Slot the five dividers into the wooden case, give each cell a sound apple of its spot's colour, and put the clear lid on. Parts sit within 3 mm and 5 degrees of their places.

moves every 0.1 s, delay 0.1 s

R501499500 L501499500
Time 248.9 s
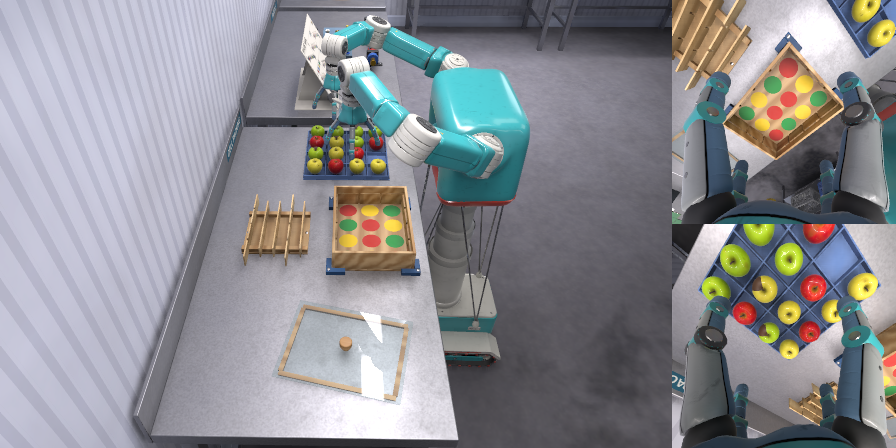C542 R502714636500600500496500400126t500427623i572500623m500572623r428500623e539672697 L514696551499600500504500600126t500573623i573500623m500427623r427500623e549655488

B499500503
B496500510
B493500522
R503497499 B490500534
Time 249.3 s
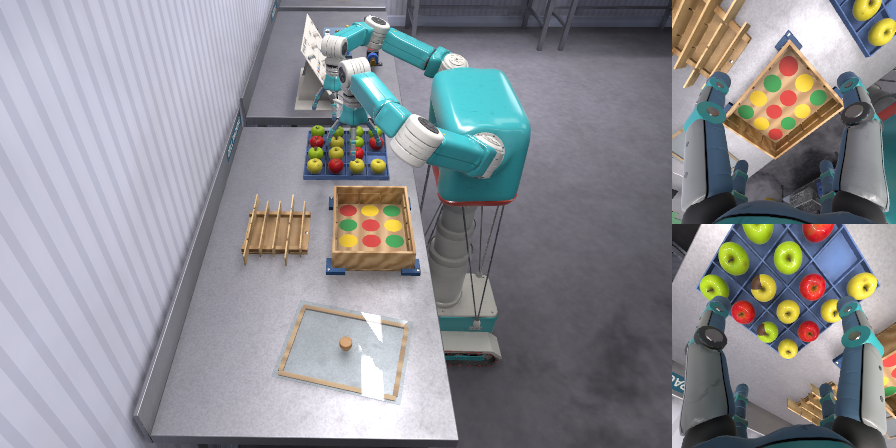C542 R502715633500600500499500400126t500427623i572500623m500572623r428500623e538672695 L517696548500600500501500600126t500573623i573500623m500427623r427500623e553655486

L503498499 B486501544
R500499499 L501498499 B483502553
B481503563
R501499499 L501499499 B479505573
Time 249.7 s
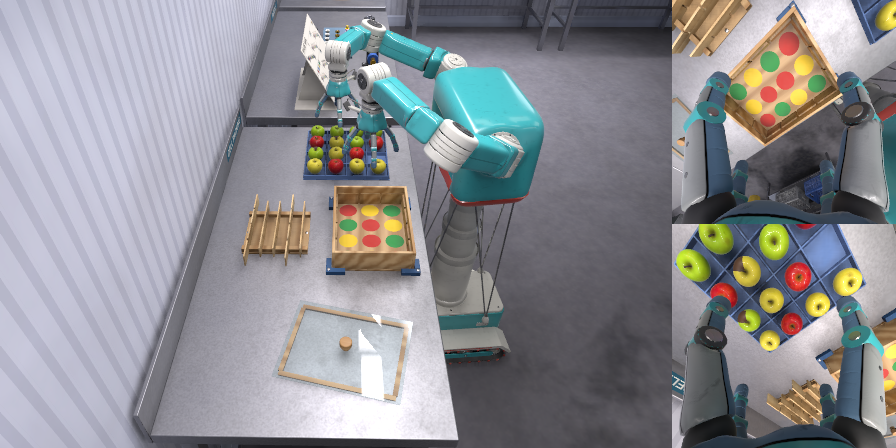C542 R505714622500600500509500400126t500427623i572500623m500572623r428500623e534672689 L529696539500600500490500600126t500573623i573500623m500427623r427500623e568655482

L501499499 B476506584
B475507597
R501498499 B475508603
B475510605
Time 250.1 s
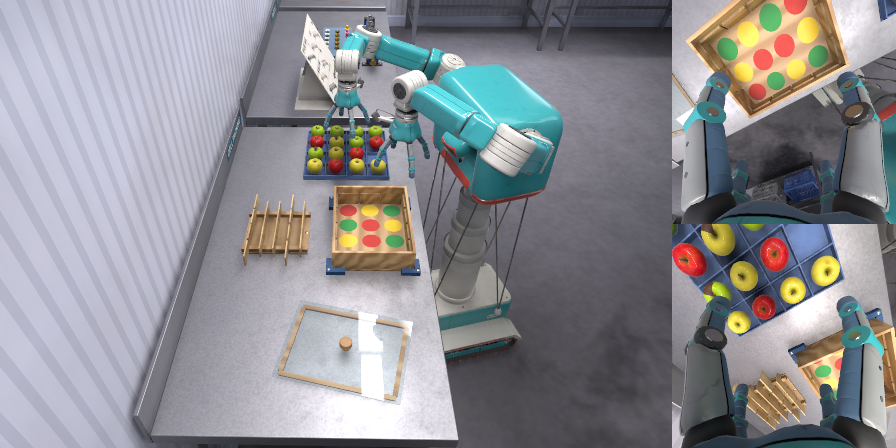C542 R514714601500600500530500405126t500427623i572500623m500572623r428500623e528672671 L555696525500600500470500595126t500573623i573500623m500427623r427500623e608655477

L500499500500499500500 B475512606
L501499500 B477514604
B479517599
B481518595
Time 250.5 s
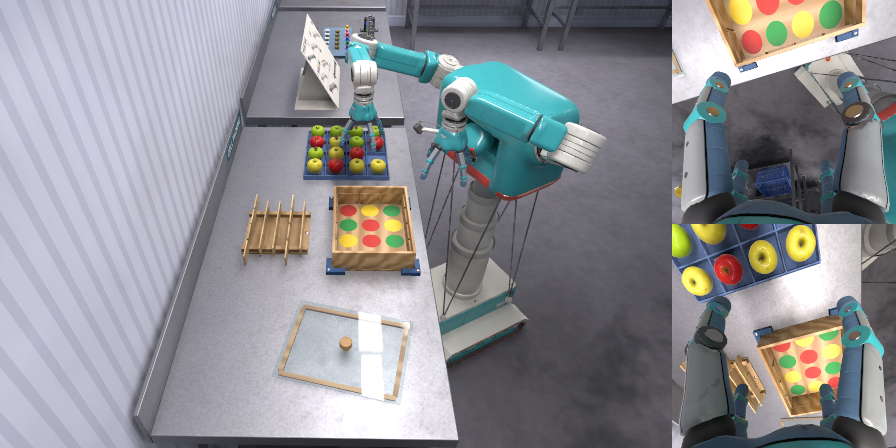C542 R527714580500600500550500414126t500427623i572500623m500572623r428500623e524672652 L583696516500600500449500586126t500573623i573500623m500427623r427500623e645655481

B483520590
B485522581
B488524572
L499499500 B491525563
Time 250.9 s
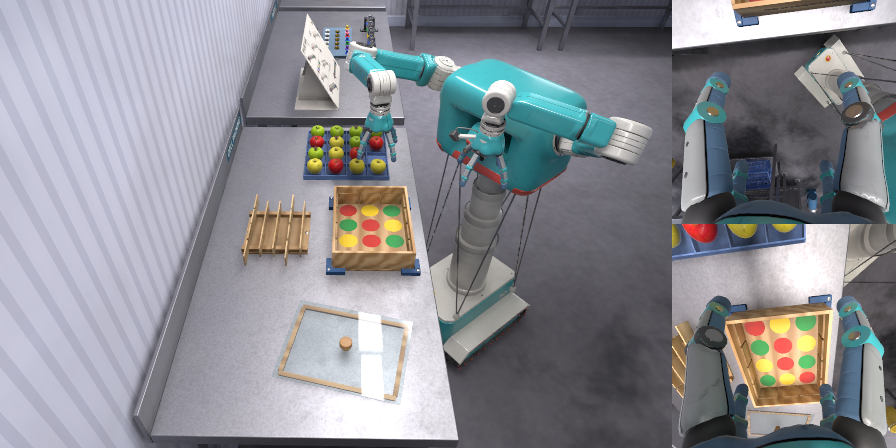C542 R536714568500600500562500422126t500427623i572500623m500572623r428500623e523672640 L601696512500600499437500577126t500573623i573500623m500427623r427500623e666655487

B494527552
R500499500 L499499500500501500500 B497528535
R499499501 B501530521
B507531519
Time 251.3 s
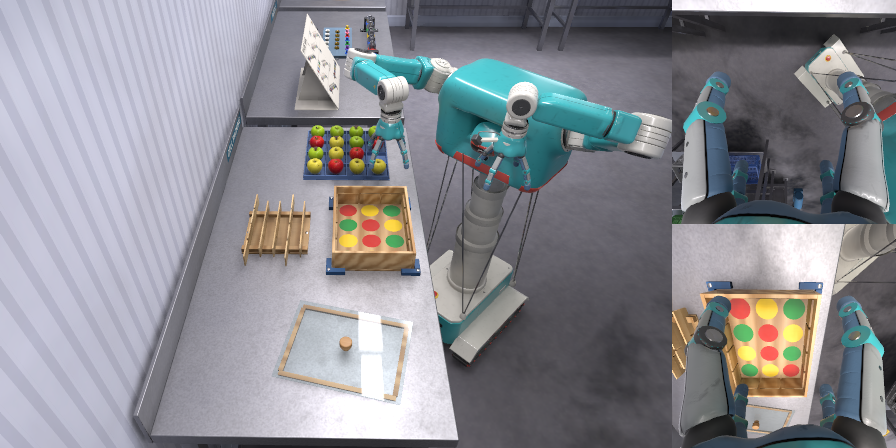C542 R542714558500600500571500429126t500427623i572500623m500572623r428500623e522672628 L613696510500600499429500570126t500573623i573500623m500427623r427500623e682655492

B513532519
B519533522
B524533533
B528535542
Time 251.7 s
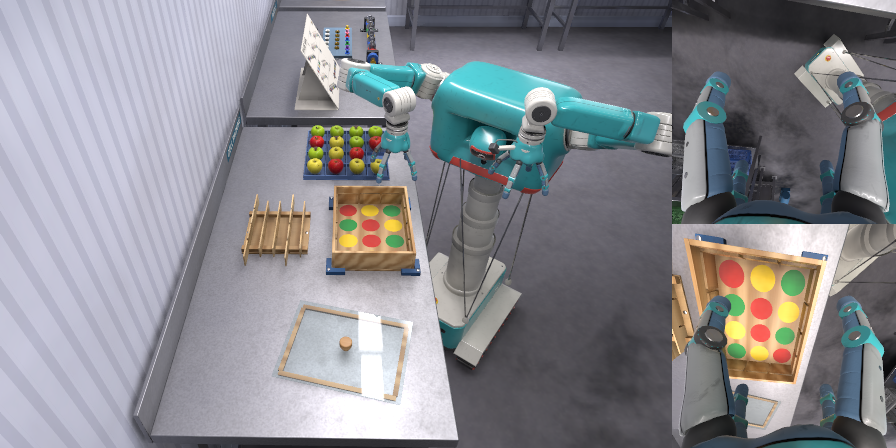C542 R545714540500600500580500440126t500427623i572500623m500572623r428500623e517672609 L622696502500600499420500560126t500573623i573500623m500427623r427500623e692655493

B530536547
B531538548
B530540544
B526541536
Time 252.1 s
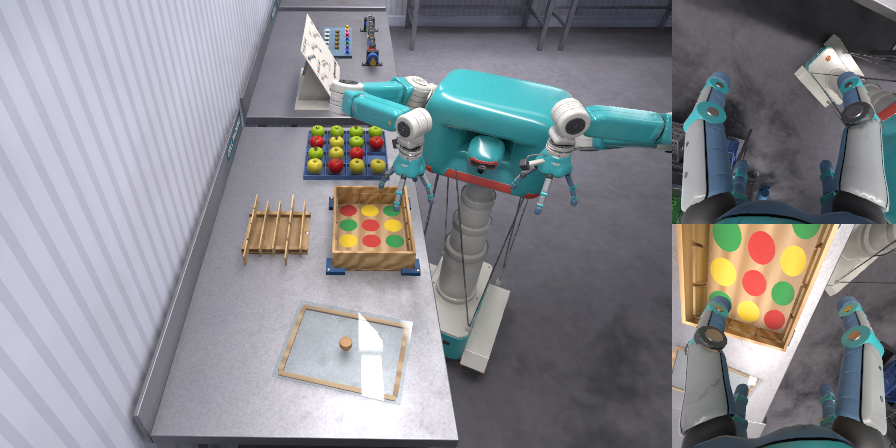C542 R552714510500600500590500457126t500427623i572500623m500572623r428500623e511672573 L635696488500600499410500543126t500573623i573500623m500427623r427500623e705655495

B521543525
B515545512
B508547497
hold
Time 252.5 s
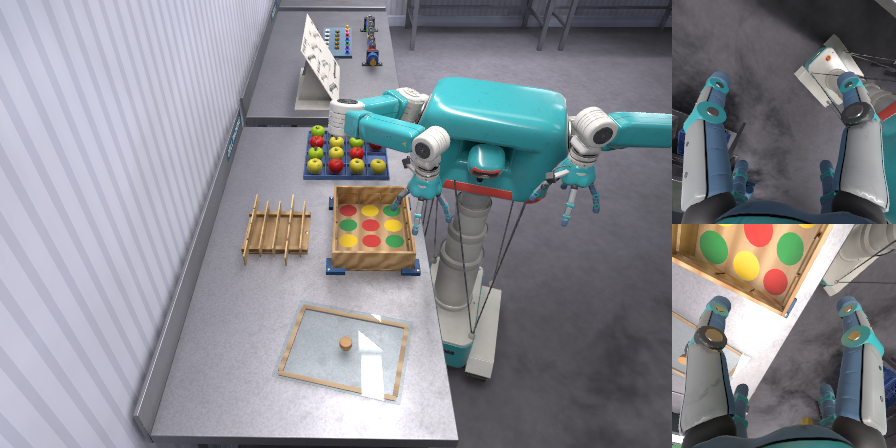C542 R559715491500600500595500469126t500427623i572500623m500572623r428500623e510672545 L644696480500600500405500531126t500573623i573500623m500427623r427500623e714655497

hold
R499498503
hold
hold
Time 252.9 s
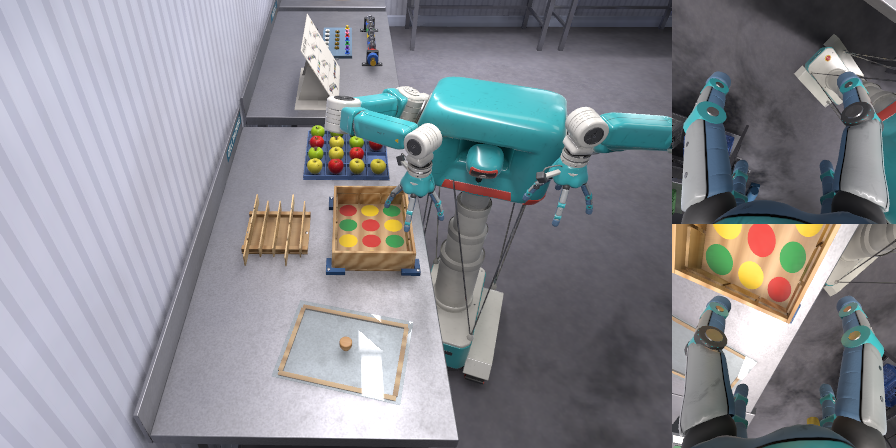C542 R555714495500600500593500465126t500427623i572500623m500572623r428500623e509672549 L639696480500600499406500535126t500573623i573500623m500427623r427500623e710655492

hold
hold
hold
hold
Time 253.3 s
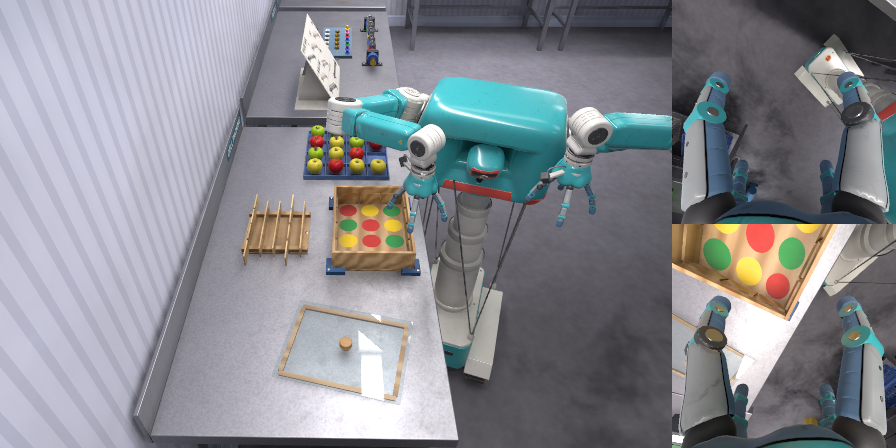C542 R557714494500600500594500466126t500427623i572500623m500572623r428500623e509672547 L641696480500600499406500534126t500573623i573500623m500427623r427500623e712655494

hold
R490499505t500507500i493500500m500493500r507500500 L511499491 B500500500
R481499509t500512500i488500500m500488500r512500500 L524499481
R476499511t500511500i489500500m500489500r511500500 L531499472
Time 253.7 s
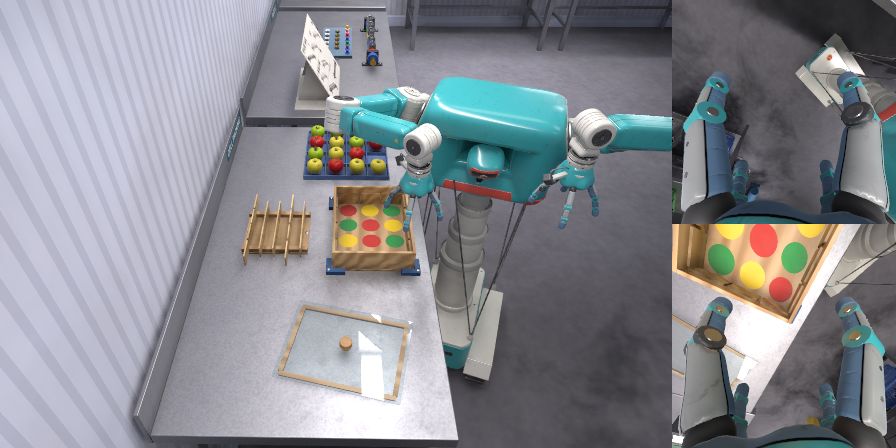C542 R551714495500600500594500465119t500434624i566500624m500566624r434500624e505673550 L644696474500600500406500535126t500573623i573500623m500427623r427500623e714656492

R479499510500499500500t500509499i490500499m500490499r510500499 L541498470
R480496512t500506500i490500500m500490500r510500500 L544497470
R476498512500500500500t500505500i489500500m500489500r511500500 L540498468e519507507
R473500511t500505500i488500500m500488500r512500500 L537499465e514505506
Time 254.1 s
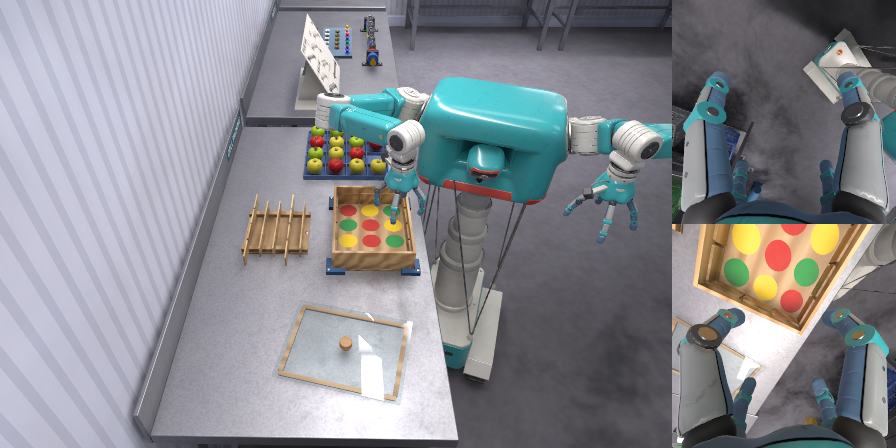C542 R544714499500600500594500467099t500443623i555500623m500555623r445500623e501673555 L661696463500600500406500534126t500573623i573500623m500427623r427500623e723660496

R474499512500501500500t500506500i489500500m500489500r511500500 L536499466
R476498513t500508500i489500500m500489500r511500500 L533499472499500500500
R477498512t500508500i488500500m500488500r512500500 L527498478
R477499510t500509500i488500500m500488500r512500500e491498517 L516498487
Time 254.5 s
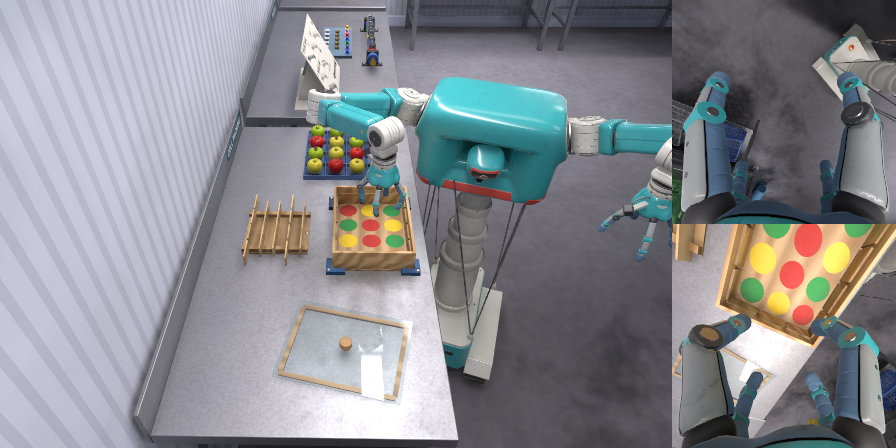C542 R531714505501600500594499466076t500452623i541500623m500541623r459500623e493675565 L678696449500600500406500534126t500573623i573500623m500427623r427500623e728663498

R478499509t500508500i488500500m500488500r512500500
R487498507t500511500i487500500m500487500r513500500
Rt500512500i487500500m500487500r513500500
Rt500512500i487500500m500487500r513500500 L500499501
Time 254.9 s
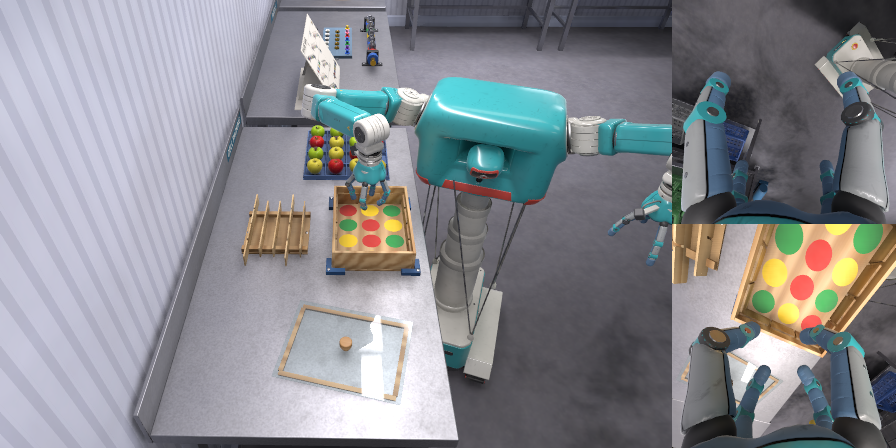C542 R525714507501600500594499466054t500462623i529500624m500529624r471500624e491674570 L679696448500600499406500534126t500573623i573500623m500427623r427500623e729663498

Rt500513500i494500500m500494500r506500500
R500499501t500513499i495500499m500494499r505500499
Rt500506500i496500499r504500499
R500498501t500507496i484500493m500484493r516500493 L500498502
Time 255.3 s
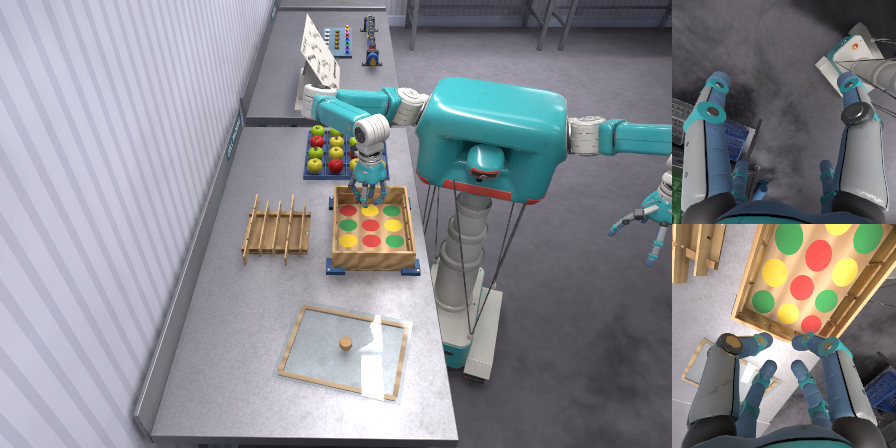C542 R525714507500600500594500466029t500477623i520500623m500519623r480500623e491674570 L679696448500600499406500534126t500573623i573500623m500427623r427500623e729663498

Rt500504500i499500500m500499500r501500500 L500497502
R500498502t500510496i488500494m500487494r512500494
Rt500498502i506500503m500506503r494500503
Rt500501500i499500500m500499500r501500500
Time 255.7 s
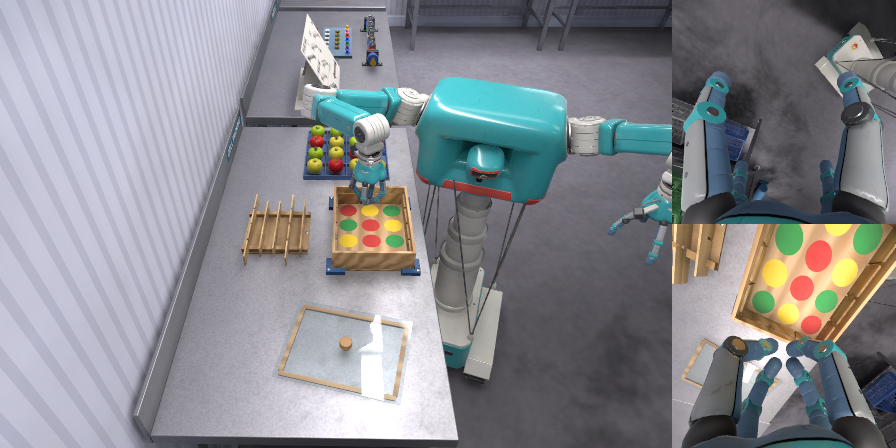C542 R525714507500600500594500466012t500485621i511500620m500510620r489500620e491674570 L679695448500600499406500534126t500573623i573500623m500427623r427500623e729663498

Rt500498502i508500503m500508503r492500503
Rt500500501i505500502r495500502
R499499499499501500500
R498500497498503501500
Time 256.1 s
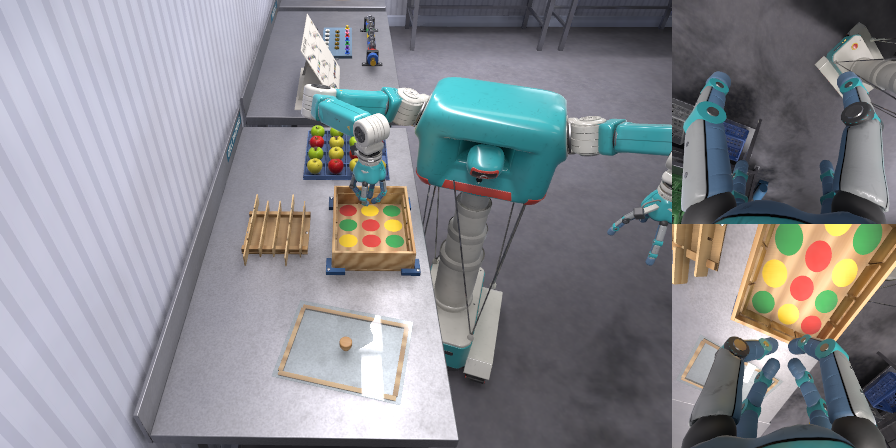C542 R525714507500600500594500466020t500482623i516500623m500516622r484500623e491674570 L679695448500600499406500534126t500573623i573500623m500427623r427500623e729663498

R495502495496504502500
R493504492494506502500
R490505489492508502500
R487505487489510502500e495509505
